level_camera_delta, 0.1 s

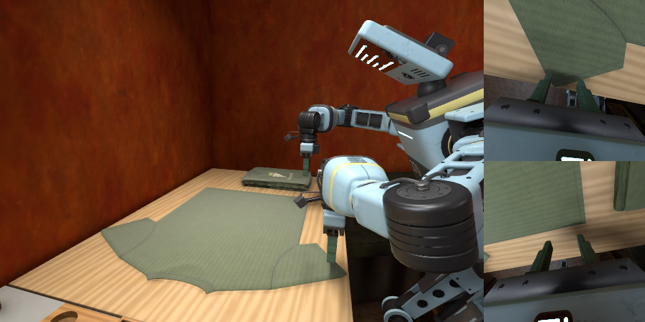R 264 285 1102, 0 100 0, 30 0 95, 48. L 230 378 644, 1 100 0, 31 0 95, 48. Base. Camera 427, 0 21 98, 100 -1 0

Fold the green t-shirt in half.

R503543515500500500500 L500508500 B500500500
